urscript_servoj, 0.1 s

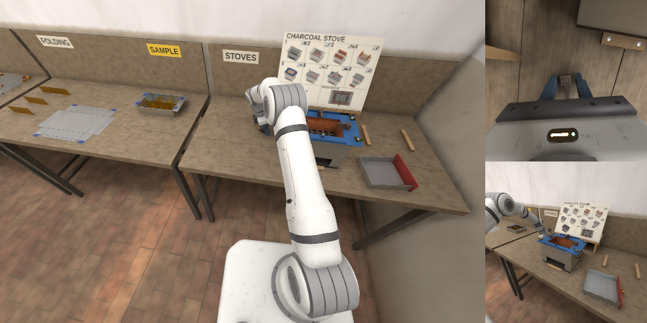R joints -15 58 65 -23 61 -73, 739 101 16, 5 -33 -94, -99 -17 0, 36. Torso joints 469. Base. Camera -1 158 674, 62 6 -78, 10 -100 0
servoj([-0.2568, 1.0136, 1.1380, -0.3938, 1.0604, -1.2742])
rq_move(171)
set_torso([0.469])
set_base([0.000, 0.000, 0.0000])

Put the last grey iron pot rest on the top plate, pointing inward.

servoj([-0.2569, 1.0151, 1.1359, -0.3935, 1.0612, -1.2746])
rq_move(254)
